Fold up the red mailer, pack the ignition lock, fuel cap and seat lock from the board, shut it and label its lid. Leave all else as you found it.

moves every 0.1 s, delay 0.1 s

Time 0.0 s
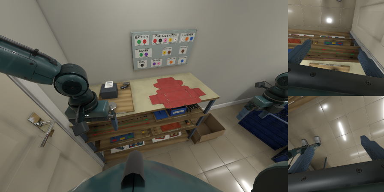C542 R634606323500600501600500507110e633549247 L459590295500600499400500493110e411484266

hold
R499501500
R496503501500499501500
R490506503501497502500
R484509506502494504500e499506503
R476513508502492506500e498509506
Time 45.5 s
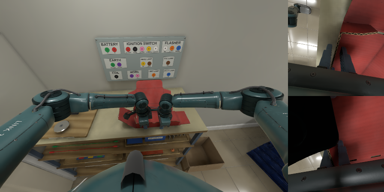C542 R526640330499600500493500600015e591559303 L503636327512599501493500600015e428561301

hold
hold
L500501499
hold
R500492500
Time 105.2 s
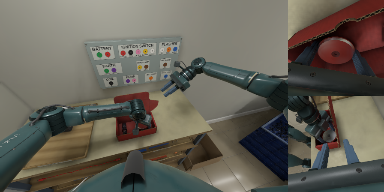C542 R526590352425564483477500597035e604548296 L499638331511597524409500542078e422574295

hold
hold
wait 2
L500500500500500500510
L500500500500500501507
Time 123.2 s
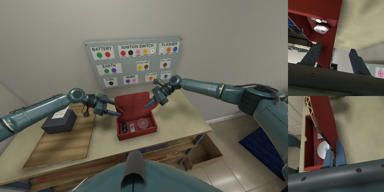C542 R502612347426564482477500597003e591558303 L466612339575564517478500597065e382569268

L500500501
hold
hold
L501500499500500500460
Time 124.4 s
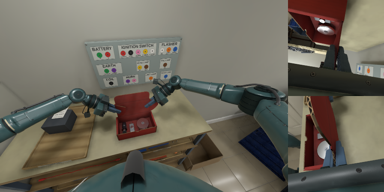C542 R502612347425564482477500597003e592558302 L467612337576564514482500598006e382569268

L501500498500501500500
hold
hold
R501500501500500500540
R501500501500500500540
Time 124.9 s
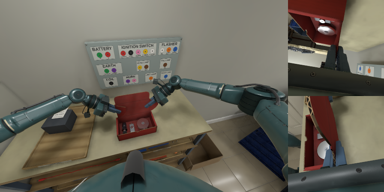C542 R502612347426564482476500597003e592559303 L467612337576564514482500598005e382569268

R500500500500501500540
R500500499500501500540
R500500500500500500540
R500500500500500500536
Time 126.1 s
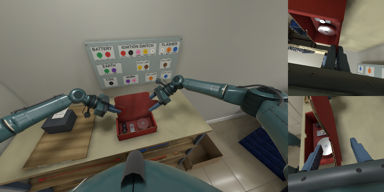C542 R506612348426564483477500597065e593559302 L467612337576564513483500598005e382569268

R543490517e511494495
R536491524e499496502
R518497530e481500512
R496503535e462504519
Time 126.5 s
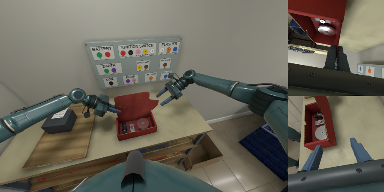C542 R524608357425564483477500597065e597557300 L467612337576564513483500598005e382569268

R484507522e466507516
R485507498e494503502
R490504479500500500500e518499491
R493501472
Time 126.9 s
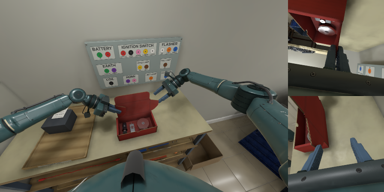C542 R519610362425564482477500597065e587558305 L467612336576564513483500599005e382569268

R489501473
R481501478
R474502484
R470502490
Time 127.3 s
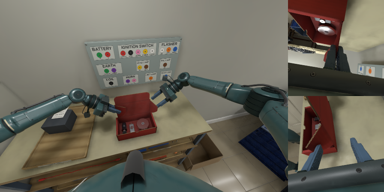C542 R513610352426564482477500597066e595558301 L467612336576564513483500599005e382569268

R471503495e487500507
R476503499
R484502501
R492501501
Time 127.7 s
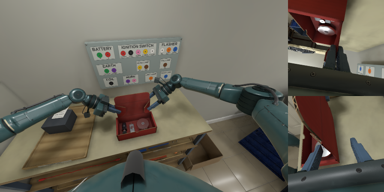C542 R503612350426564482476500597066e591559303 L467612336576564513483500599005e382569268

hold
R500500501
hold
R500500500500500500460
R500500498500499500460
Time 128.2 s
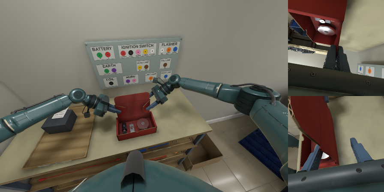C542 R502612350425564482477500597066e589559304 L467612336576564513483500599005e382569268

R500500497500498500460
R501500497500498500460
R501500497500498500460
R501500496500498500464
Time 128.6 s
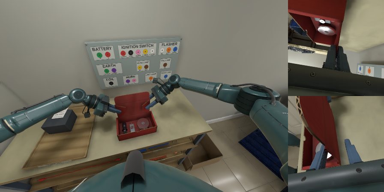C542 R502612349426564480474500597036e589559304 L467612337576564514482500598005e382569268

R501500496
R501500496500499500500
R500500498500499500500
R500500498500499500500
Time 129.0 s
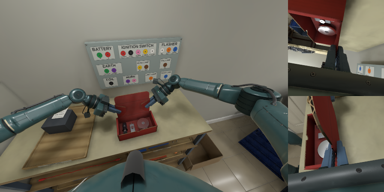C542 R502612347426564478472500596006e590559303 L467612337576564513482500598005e382569268

hold
hold
hold
R500500498504500501500 L501501498504500501500
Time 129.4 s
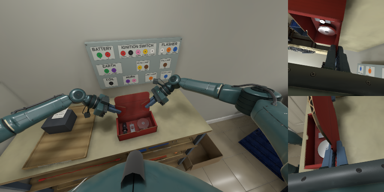C542 R502612347427564478471500596006e590559303 L467612336576564513483500599005e382569268

R500501496508500502500 L501501496508500503500
R501502493513500503500 L501502494513500504500
R501502492515500504500e521499488 L502503493516500504500
R501503492517500505500 L502504492517500505500
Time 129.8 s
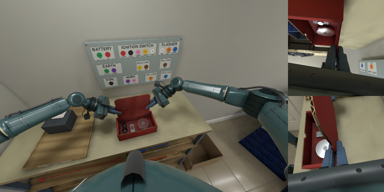C542 R503612345424564488472485595006e595559301 L468612335573564523483485597005e380569266

R501504492517499505500 L501505493517500505500
R501505493517499505500 L501506493517500505500
R501505493516500505500 L501507493516501505500
R501506493516500504500 L501508493516501506500
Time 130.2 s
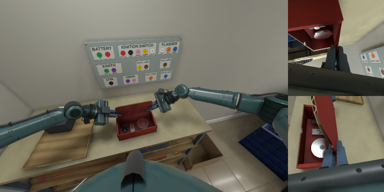C542 R504613342420560504473459587006e603561295 L469613331569561540484459590005e376568260

R501506493516500504500 L501508493516500506500
R501507493517500504500e511507487 L501509494516500506500
R501507494516500504500e509509487 L501510494515500505500
R501506495513499504500e506511489 L501509495513500504500
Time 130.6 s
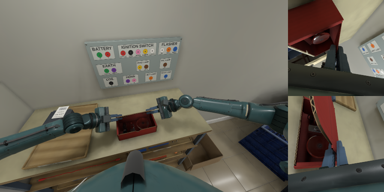C542 R504614339417552517477439575006e609564289 L469614329565554553488439578005e375571254

R500505496509499503500e504510491 L501507496509500504500
R500503498505500501500e502506495 L500506498504500503500
L500504499
hold
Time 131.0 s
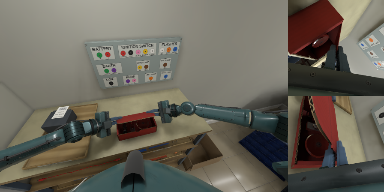C542 R505616338414546524479426564006e611568284 L470616327563548561490427567005e376577249

hold
L500504500499500501540
L500504500499500500540
L500501501500500500540
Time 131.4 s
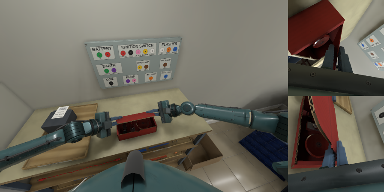C542 R505616338414546524479427565006e611568284 L470617327563549561491427568015e376577249

L500500501500500500540
L500500500500500500540
L500500500500500500532
hold
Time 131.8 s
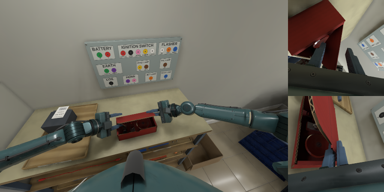C542 R505616338415546524479427565006e611568284 L470617327563548561491427568051e376577249

hold
hold
hold
L495497496
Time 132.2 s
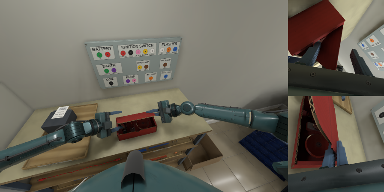C542 R505616338414546524479427565006e611568284 L470617327563548561491427568070e376577249

L486490488
L480482480498498501500
L478476477495495501500
L484474481491492502500
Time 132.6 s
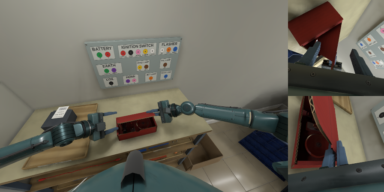C542 R505616338414546524479427565006e611568284 L465613322562549561490428568070e372571244

L494477490488489503500
L501480497487487503500
L503481498487486503500
L503481498487486504500
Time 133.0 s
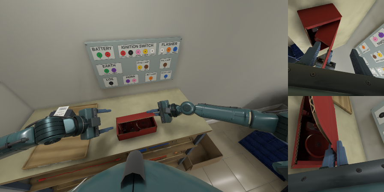C542 R505616338414546524479427565006e611568284 L461603317551561561482439577070e370565243

L504481498487487504500
L506482498486487504500
L510484499485488506500
L516488503485491508500e535500557
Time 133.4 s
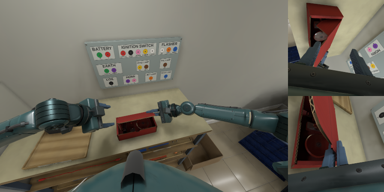C542 R505616338415546524479427565006e611568284 L463593316533577554467456583070e376569257

L525492506485494510500e544496561
L532497509486497513500
L539500511486500514500e559485556
L541502512486502514500e554470547
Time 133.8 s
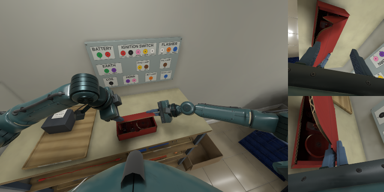C542 R505616338415546524479427565006e611568284 L475591319515591538467469589070e394568283

L542502513487502513500e553458539
L538507513489502511500e550467528
L533516511491501508500e544487517
L524524505495501505500
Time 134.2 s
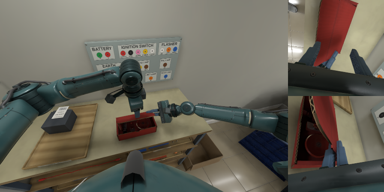C542 R504616338415546524479427565006e611568285 L492593324498598520474480595070e418554300

L514527497
L506529494
L502530498500500499500
L499530505
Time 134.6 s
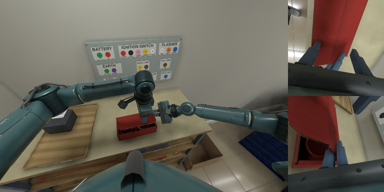C542 R505617337415546524479426564006e611568284 L498604323495599516476483595070e427557302

L496527513
L495522516
L495515516
L496509512
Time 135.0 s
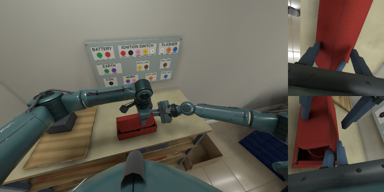C542 R505617338415546525479426564006e611568284 L497614327496599515475484596070e426562300

hold
hold
hold
L498504504
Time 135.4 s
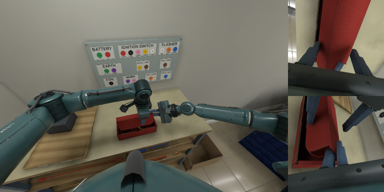C542 R505617338415546525479427564006e611568284 L496615329496599516475484596070e426562300

R499500499500500501500 L497506506
R500502497506500502500 L497509505503500500500
R500505495511499504500 L498512503504500501500
R500506494514499505500 L498515501505500501500
